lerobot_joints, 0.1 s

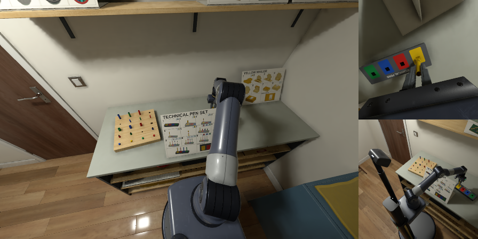R joints 22 67 43 0 70 168, 647 -232 939, 0 0 -100, 17 99 0, 15. Torso joints 576. Base. Head -9 49. Camera 18 140 1598, 64 -11 -76, -16 -99 0
{"j1.pos": 21.6, "j2.pos": 66.7, "j3.pos": 42.6, "j4.pos": -0.1, "j5.pos": 70.5, "j6.pos": 168.1, "grip.pos": 14, "t1.pos": 575.7, "forward.pos": 0.0, "left.pos": 0.0, "turn_left.pos": 0.0, "pan.pos": -9.4, "tilt.pos": 49.3}

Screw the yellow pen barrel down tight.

{"j1.pos": 21.6, "j2.pos": 66.8, "j3.pos": 42.6, "j4.pos": -0.2, "j5.pos": 70.5, "j6.pos": 167.9, "grip.pos": 25, "t1.pos": 575.6, "forward.pos": 0.0, "left.pos": 0.0, "turn_left.pos": 0.0, "pan.pos": -9.4, "tilt.pos": 49.3}
